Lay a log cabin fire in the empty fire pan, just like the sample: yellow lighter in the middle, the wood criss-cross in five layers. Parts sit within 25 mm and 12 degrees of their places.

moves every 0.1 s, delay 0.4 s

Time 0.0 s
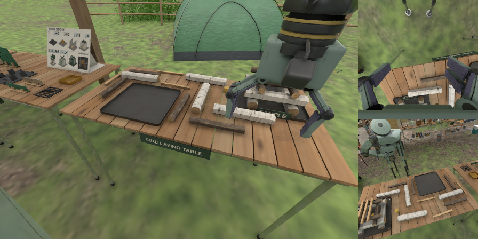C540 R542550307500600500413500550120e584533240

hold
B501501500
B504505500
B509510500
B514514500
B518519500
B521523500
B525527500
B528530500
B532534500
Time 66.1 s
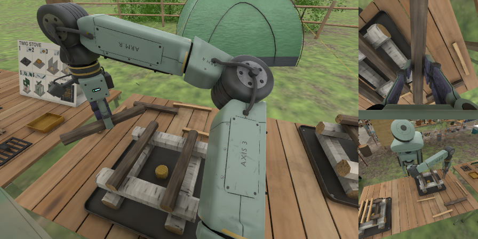C540 R448573336500600500445500583027e534537319

R523494474500518499500e524492483
R523495474499518499500e521501490
R524496475499518500500e521506491
R524497475499517500500
R524498474499517500500
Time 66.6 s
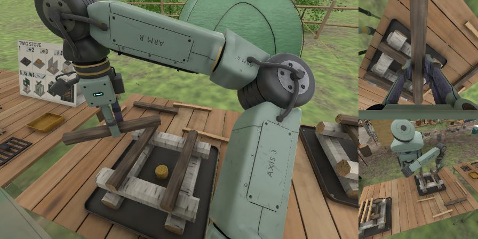C540 R461568322500600501476499597027e546534312

R524500474499518500500
R523503475499518500500
R520508478499516500500
R515513484499513499500
R509513491499510500500
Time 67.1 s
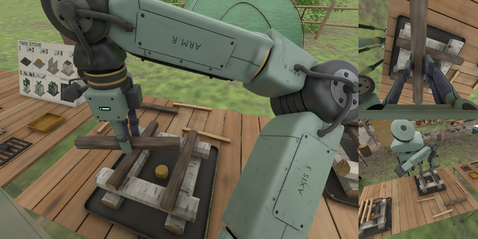C540 R474567308500600501510499600027e560534303

R503508496500506500500
R500504499
hold
hold
hold
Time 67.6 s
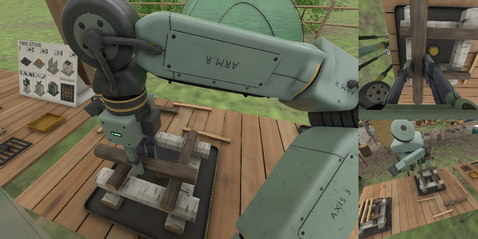C540 R480572300500600500532500595027e568534294

R501505499
R502510499
R501514500
R500515500
R500512500e501509507
R500507500e500511510
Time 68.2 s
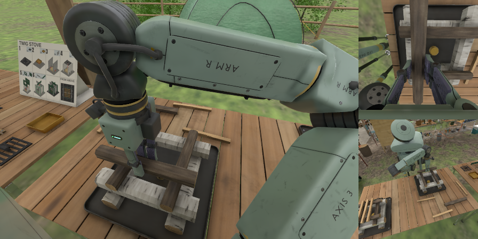C540 R481574300500600500532500595027e568535294

R500503500
hold
hold
R500500500500500500512
hold
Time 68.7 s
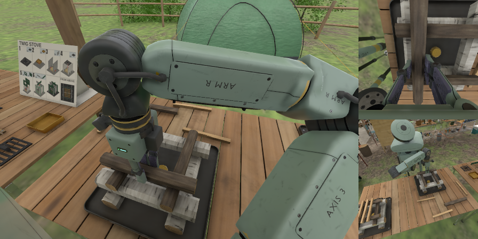C540 R481580300500600500532500595027e569539297

hold
hold
hold
hold
hold
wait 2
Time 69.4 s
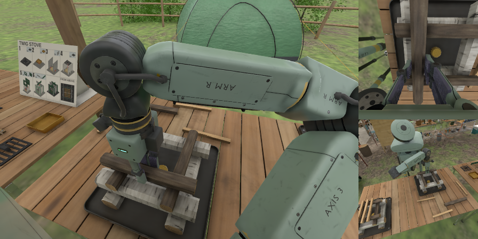C540 R481580300500600500532500595033e569539297

hold
R500493500
R500483500
R500470502
R499462507500500500512
R497469523
R496483541
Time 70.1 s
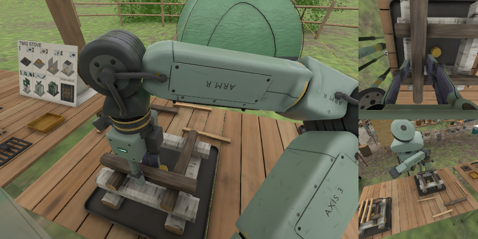C540 R481578300500600500532500595039e568538297

R495496551
R495503552
R495507552
R495510551501499500500
R495512552
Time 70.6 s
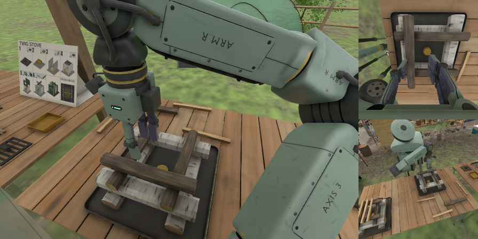C540 R480564313500600500532500595051e563534300

R495513551
R495514551
R495514550
R495515550
R495516551501499500500
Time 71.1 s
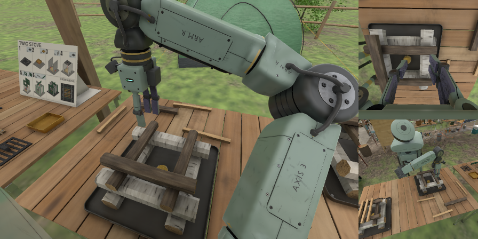C540 R477568341500600499531501595051e555539310

R495517552
R495517551
R495518549
R495519549
R495522550
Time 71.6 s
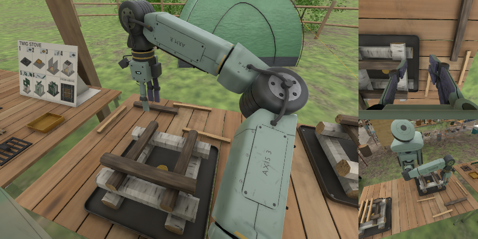C540 R475576369500600499531501595051e542544320

R495524548
R496525540
R497524531
R498520520502499500500
R498515510
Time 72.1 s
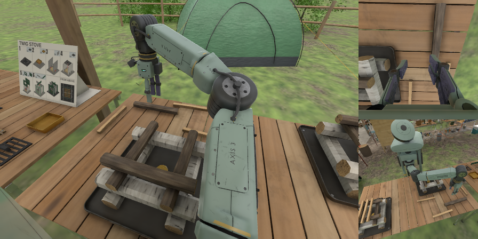C540 R473586396500600499531501595051e524552329

R499508504
hold
hold
hold
R501508500
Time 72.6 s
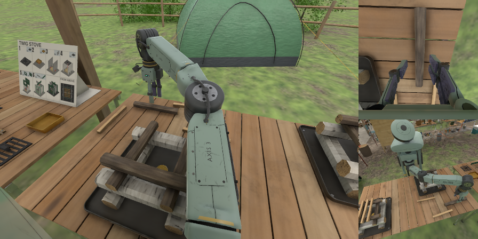C540 R472596408500600500530500595051e516557332

R501517501
R501526501
R501529501500500500469
R500522500
R499513500
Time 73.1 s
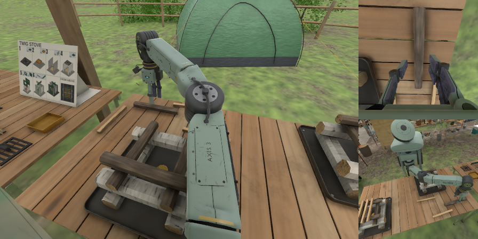C540 R472599408500600500530500596051e517558332

R500506500
hold
hold
R500500500
hold
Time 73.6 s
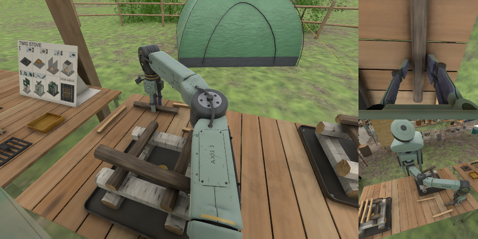C540 R472610408500600500530500596035e520563333

hold
R500500500500500500490
R500496499
R501489497
R503479491
R506470481
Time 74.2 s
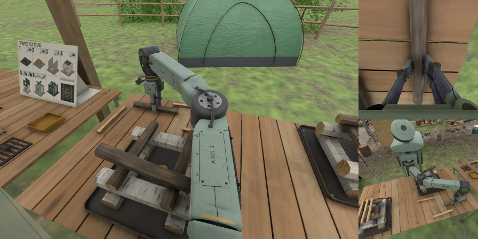C540 R472610408500600500530500596027e520563333

R508465471500501500500
R510467464499501500500
R511471460
R512473458
R512474456e531488484
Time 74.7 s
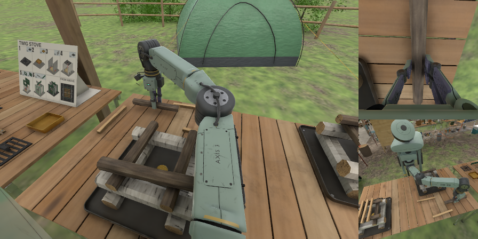C540 R474600402500600501530499595027e528556330

R512476457
R513477455499501500500
R513478454
R513479454
R513480453
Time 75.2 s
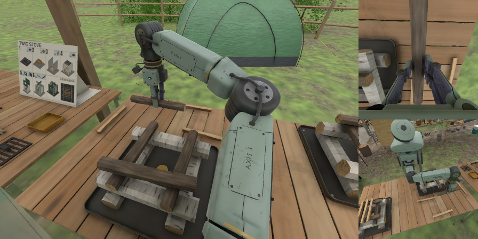C540 R479585379500600501530499595027e546548320

R513481453
R513484453
R513489454499501500500
R512496459
R508503470
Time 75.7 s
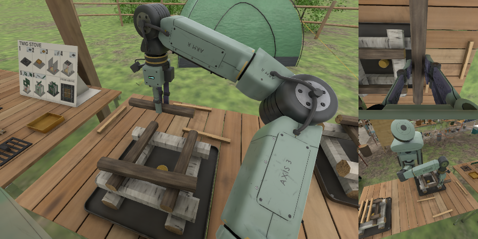C540 R486573354500600501531499595027e560542308

R504508484
R501508494
R500504499499500500500
hold
hold
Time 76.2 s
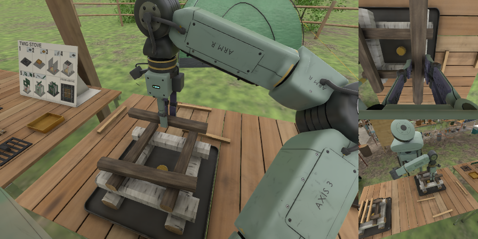C540 R492571334500600501532499595027e569542299

R500505500
R501510500
R501514500
R500515500
R500512500
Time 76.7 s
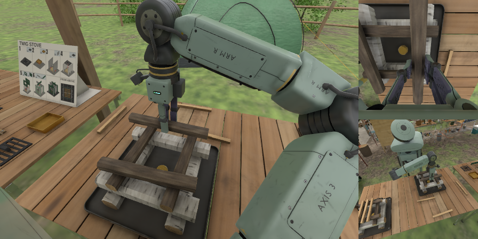C540 R492573333500600500532500595027e570543299

R500507500
hold
hold
hold
R500500500500500500512
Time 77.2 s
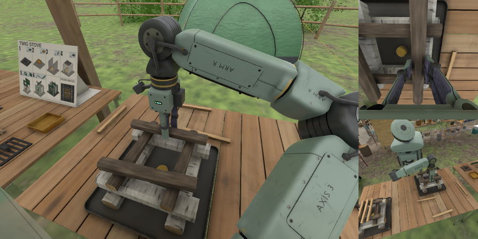C540 R492580333500600500532500595027e571546299

hold
hold
hold
hold
hold
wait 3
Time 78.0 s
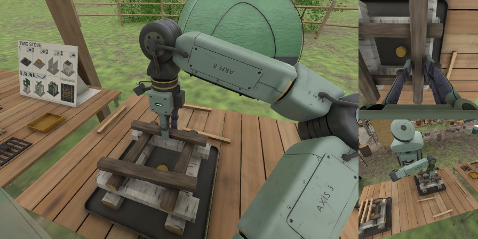C540 R492580333500600500532500595035e572546299

hold
R500492500
R500482501
R503469503
R508461506
R520469515
R532486524500501500500
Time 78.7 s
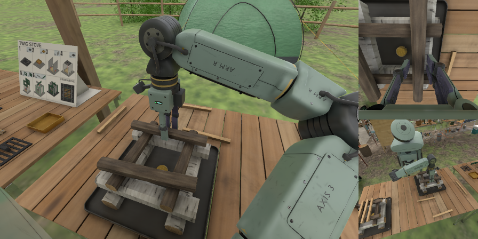C540 R492576333500600500532500595039e571544299

R538507529500502500500
R538522529e515510489
R536531528500501499500e515510488
R534533525
R533537525501501500500
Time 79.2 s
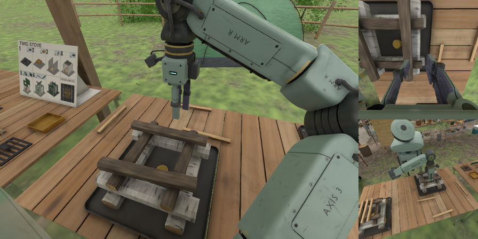C540 R505566343499600500533500594039e572543296

R530539523501502500500e511510490
R524538519e508505491
R518534513
R510526508
R504516503500501500500
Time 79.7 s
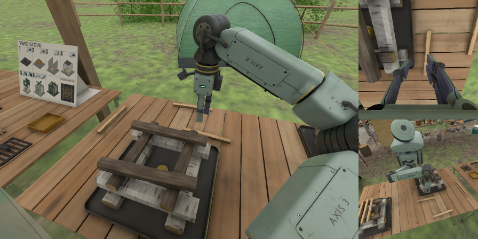C540 R523584356500600500535501593039e579550291

R500507500
hold
hold
R500500500
R500501500
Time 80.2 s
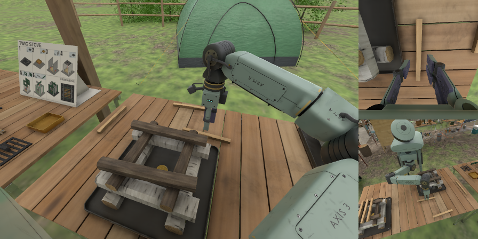C540 R528596360500600500537501593039e582555291

R500509500
R501517501
R501525501500501500500
R500528500500501500461
R500523500
R500514500
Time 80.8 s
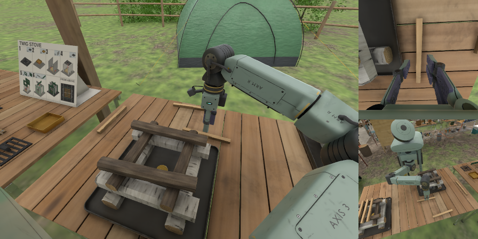C540 R529600361500600500537500593039e583557290

R500507500
hold
hold
hold
hold
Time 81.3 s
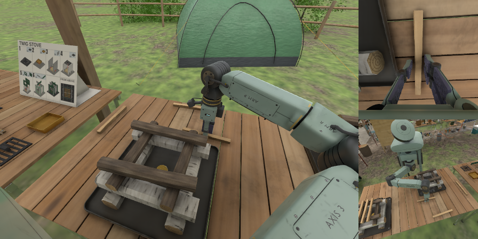C540 R529611361500600500537500593019e584562290

R500492499
R500482499
R499469498500504500500
R497461497500509500500
R496460495500513500500
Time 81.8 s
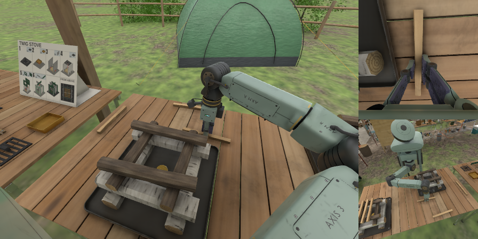C540 R529610360500600500537500593015e584561290

R496463494500516500500
R495465492500519500500
R493465489500519500500
R491468487500518500500
R489469484500519500500
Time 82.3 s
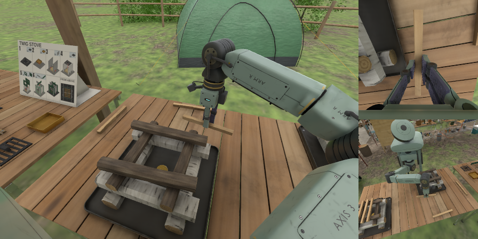C540 R527590358500600500554500584015e581550289

R488471481499519500500
R486474480499519500500e494486494
R485477478500519500500e497493497
R484479475500519500500e497490494
R483482473499518500500e497493496
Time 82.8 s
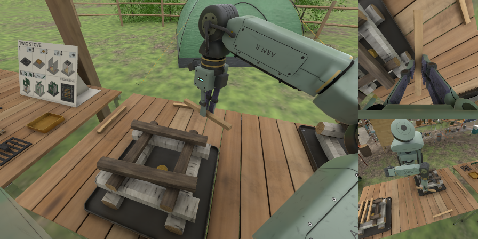C540 R522572350500600500580500559015e577537283

R481485472499518500500e497495497
R480488472499519501500e498497499
R480489471499519500500e498493496
R481491471499519500500e497491494
R480494470500519500500e498496498
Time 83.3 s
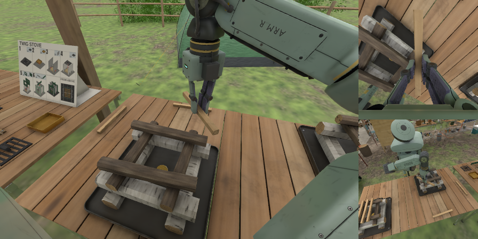C540 R512561337500600501596499528015e575532281

R480500470500519501500e500503504
R481507472499518501500e500502502
R485514479499517501500e501504502
R491519486499515500500e504508505
R496517493499510500500e504507504
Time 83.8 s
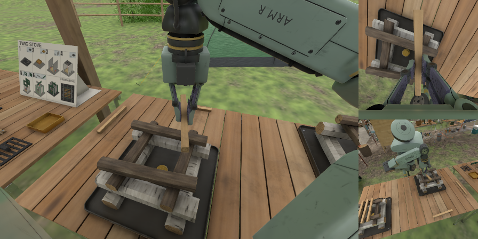C540 R501558320500600501600500491015e575530279

R498512498500506500500
R499505500
hold
hold
R500505500
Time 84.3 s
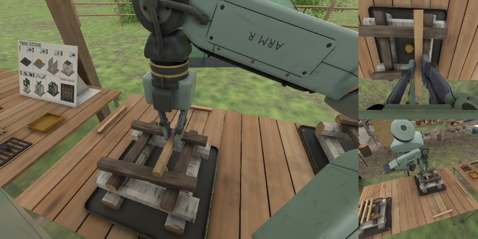C540 R497566313500600500595500469015e576532280

R500510499
R500514499
R500515500
R500512500
R500507500
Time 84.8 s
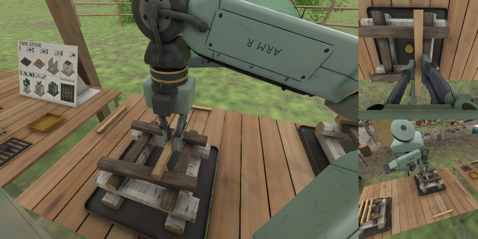C540 R497568313501600500595499468015e576533280

hold
R500501500
hold
hold
R500499500500500500511
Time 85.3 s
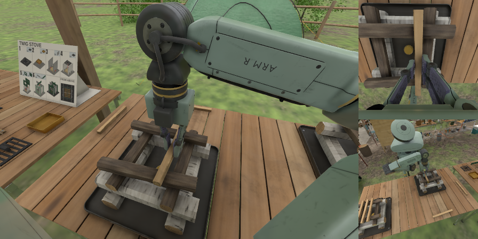C540 R497574313500600500595500468015e577535280

hold
hold
hold
hold
hold
R500493501
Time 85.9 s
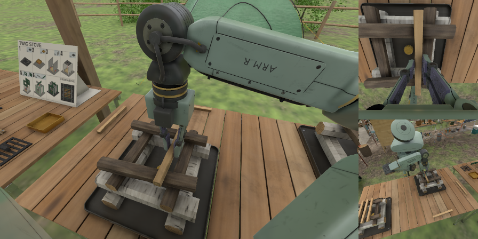C540 R497573313500600500595500468024e577535280

R500484503500501500500
R501473509500506500500e493492502
R504466518500511500514e491497512
R507472531500515500500e489497514
R508483541500517500500
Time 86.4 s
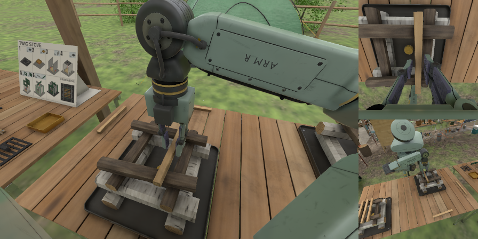C540 R497570314500600500595500468026e577534280

R510493546500519500500e489498515
R510501547500519500500e492507522
R510509547501519500500e492506519
R510512547501519499500e491502514
R510514546501519499500e489501513
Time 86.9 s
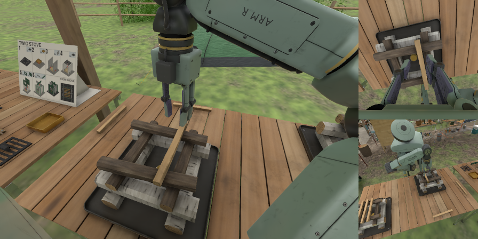C540 R501558331500600499582500443040e571531287

R510516546501519500500e489503514
R510518546501519500500e489505516
R509519545501519500500
R509520544501519500500
R510520544501519499500
